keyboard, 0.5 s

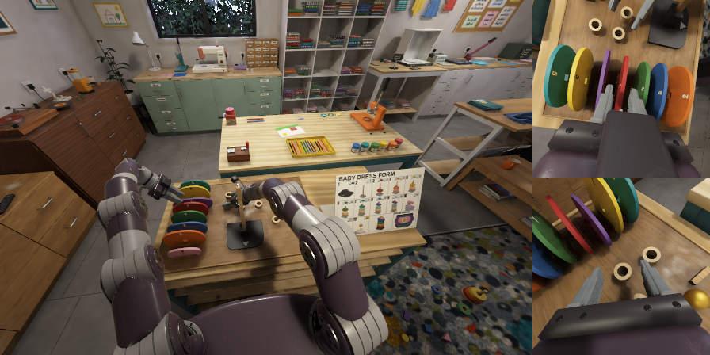R -185 702 564, -70 66 28, 37 0 93, 66. L -392 624 517, 54 84 7, 14 -1 -99, 30. Base. Camera 782, 0 69 72, 100 0 0

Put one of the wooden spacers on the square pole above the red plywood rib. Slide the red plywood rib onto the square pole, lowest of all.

R> a18 f40 w7 j1 L> d2 f41 s4
